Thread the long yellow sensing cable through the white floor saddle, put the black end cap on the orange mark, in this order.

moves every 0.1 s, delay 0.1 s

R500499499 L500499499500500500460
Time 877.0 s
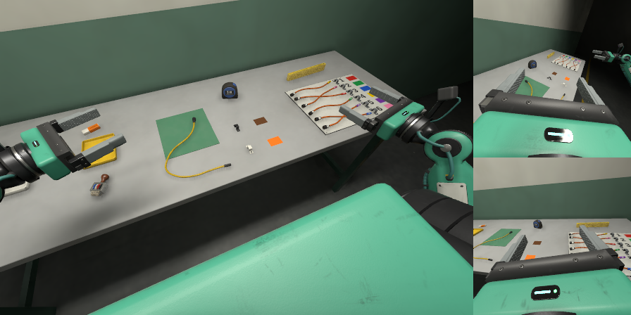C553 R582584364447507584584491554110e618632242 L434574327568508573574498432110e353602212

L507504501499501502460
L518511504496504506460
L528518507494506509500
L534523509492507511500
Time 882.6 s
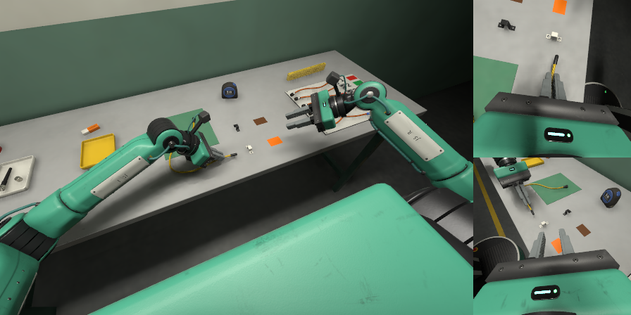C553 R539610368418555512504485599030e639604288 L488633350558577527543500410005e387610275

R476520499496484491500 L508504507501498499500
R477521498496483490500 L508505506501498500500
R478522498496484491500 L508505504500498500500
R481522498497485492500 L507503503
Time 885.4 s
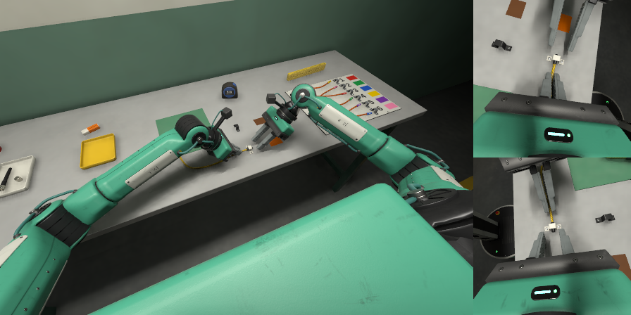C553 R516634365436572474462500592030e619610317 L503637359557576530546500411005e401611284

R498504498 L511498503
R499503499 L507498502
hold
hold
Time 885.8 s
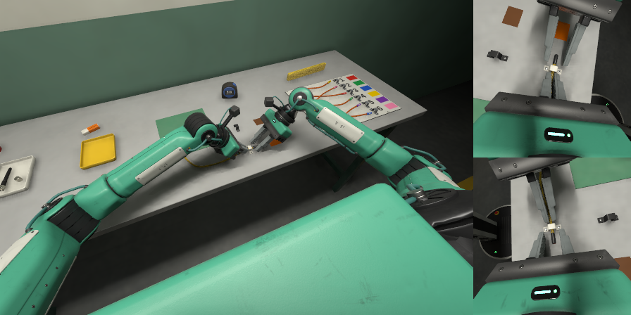C553 R515637365436572474462500592030e618611316 L508637361557576530546500411005e405611286

hold
R499499499500500500470
hold
hold
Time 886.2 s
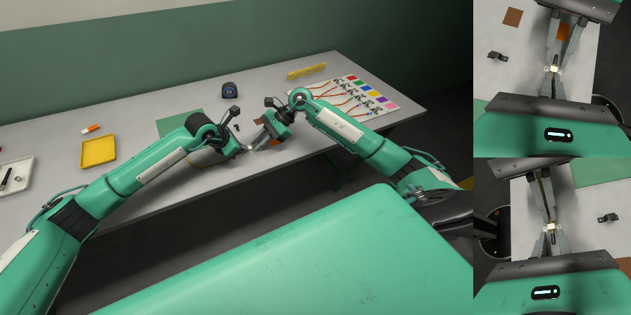C553 R515637365436572473462500592013e618611316 L508637361557576530546500411005e406611286

R500498498
hold
hold
hold
L500499499500500500535
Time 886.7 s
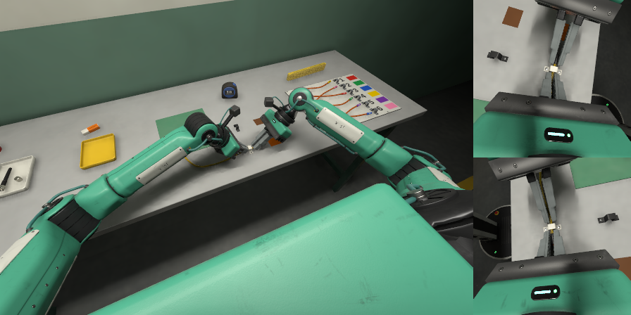C553 R515637365436572474462500592008e618611316 L508637361557576530546500411005e406611286

hold
hold
hold
hold
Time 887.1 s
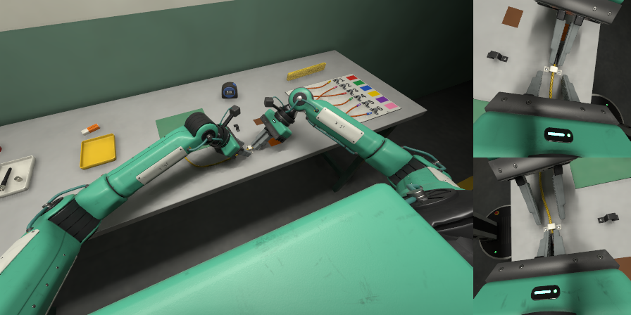C553 R515637365436572473462500592008e618611316 L508637361557576530546500411040e406611286

hold
R504499501500502500500 L499496498
R513498504500506500500 L497491497
R521497505500510500500 L493485496
R526497503500514500500e525488480 L489480494
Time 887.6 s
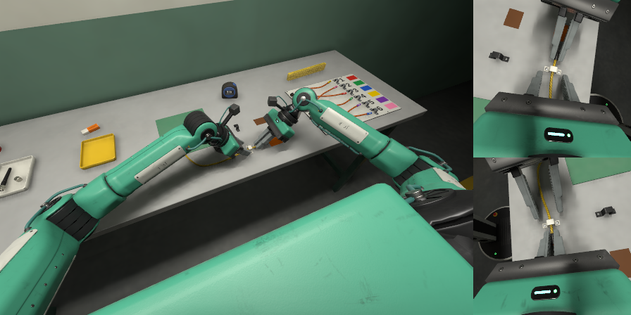C553 R519637366435572477467500594008e620610315 L508634360557576530546500411040e405610286

R527499496500517500500e530484473 L483477492
R525499487500518500500e534478469 L477475489
R519499477500518499500 L470475486
R510499470500517499500 L466475484
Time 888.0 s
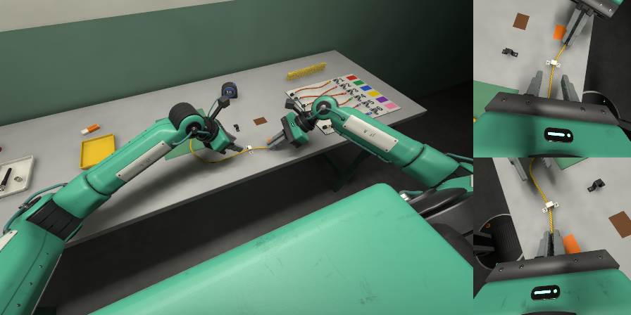C553 R530636364431572494491500600008e633602304 L499625357557576530546500411040e398607285

R503499471500513500500 L463476484
R499499478500508500500 L463480484
R499499488500502500500 L465483485
R502499499500495500500 L469486487
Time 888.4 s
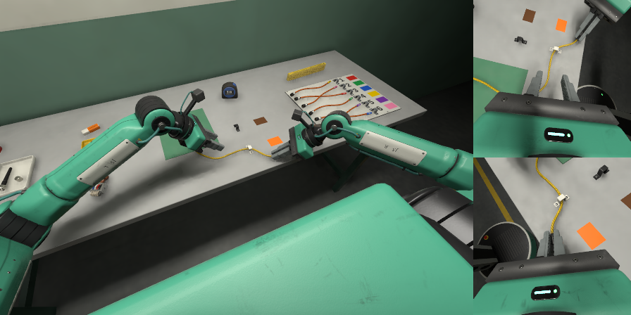C553 R532636354432573506508500600008e643591295 L484616351557576530546500411040e386603279

R506499507500490500500 L475488489
R508499511499487500500 L480491490
R508500514500485500500 L486494493
R507499517500483500500
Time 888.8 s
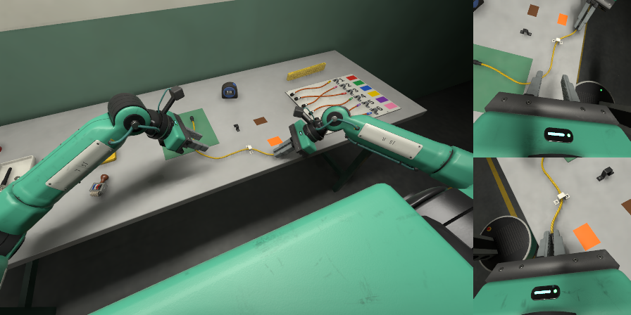C553 R534636357431572495493500600008e642592297 L475612346557576530546500411040e377601273

R505499519500482500500
R503499520500482500500
R500499520501482500500
R498498519501483499500
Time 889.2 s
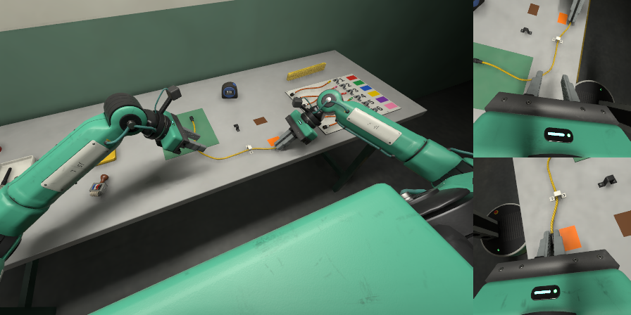C553 R536637366435572477467500595008e634600306 L474612346557577530546500411040e376600272

R497499515500486499500
R497500511500489500500
R497501507501493500500
hold
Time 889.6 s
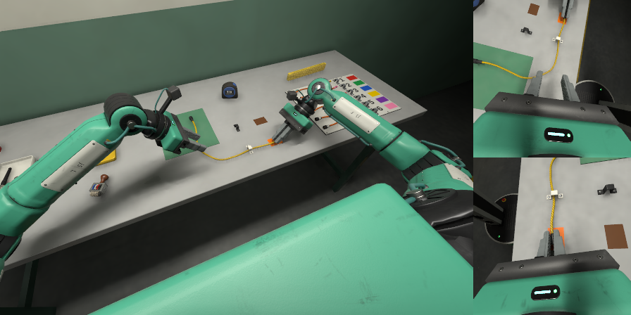C553 R535637372440572465450500586008e624605315 L474612346557577530546500411040e376600272

hold
R500499498500500500500
hold
R499499499500500500537
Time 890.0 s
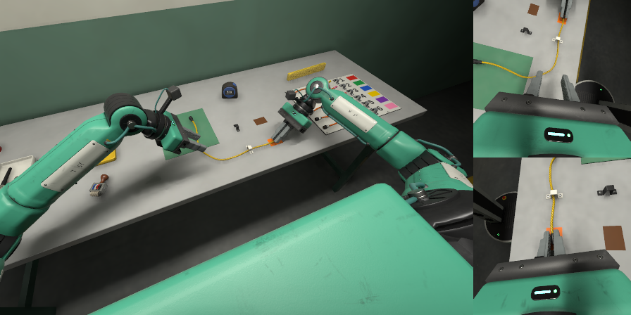C553 R535637372441572465448500586008e622605317 L474612346557577530546500411040e376600272

hold
hold
hold
R501495499
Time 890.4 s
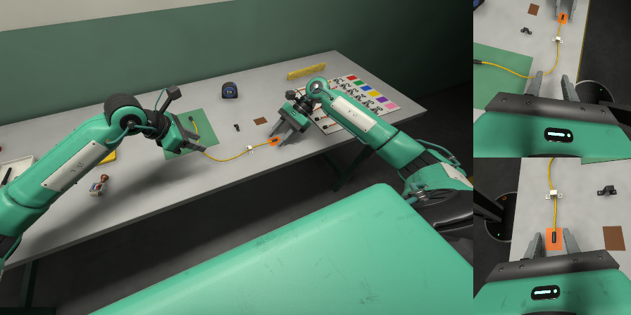C553 R534637372441572465448500586045e622605317 L474612346557577530546500411040e376600272

R502488500
R505479502
R508471504
R513466507
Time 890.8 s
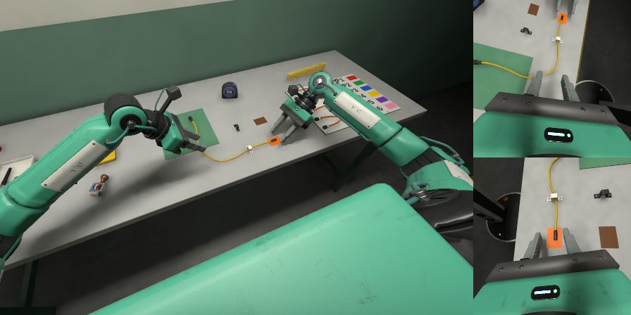C553 R536631373441572465449500586045e623604317 L474612346557577530546500411040e376600272

R517464509
R518467510
R517473509
R512482506
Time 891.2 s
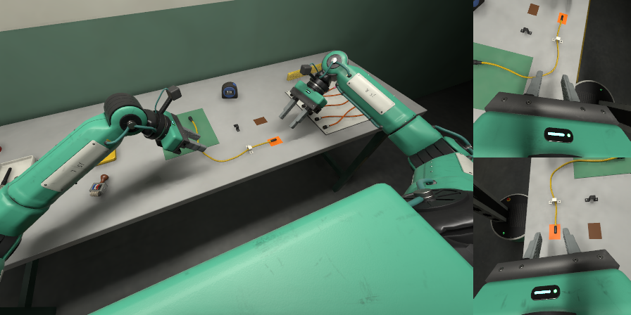C553 R544616378441572465449500586045e625596320 L474612346557577530546500411040e376600272

R505491501
hold
hold
hold
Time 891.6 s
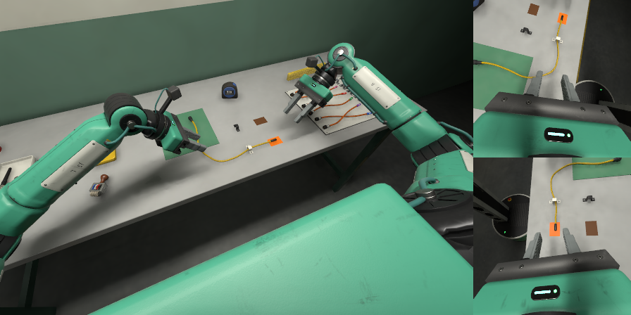C553 R545614379441572465449500586045e625595321 L474612346557577530546500411040e376600272

hold
hold
R499499499
hold
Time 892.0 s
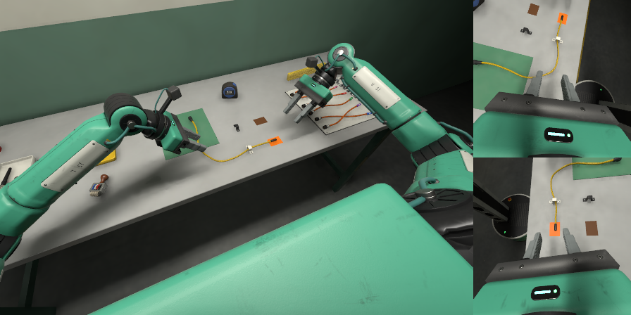C553 R545614379441572465449500586045e625595321 L474612346557577530546500411040e376600272

R499499499
hold
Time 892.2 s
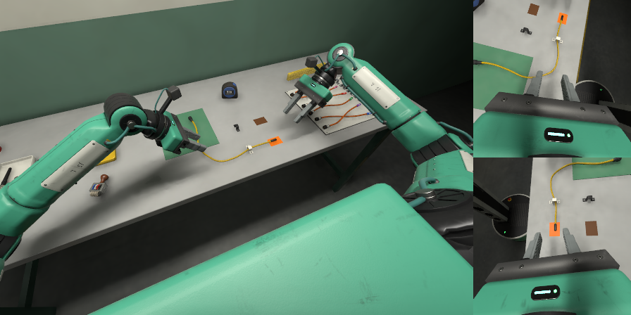C553 R545614379441572465449500586045e625595321 L474612346557577530546500411040e376600272

hold
hold
hold
hold
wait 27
done
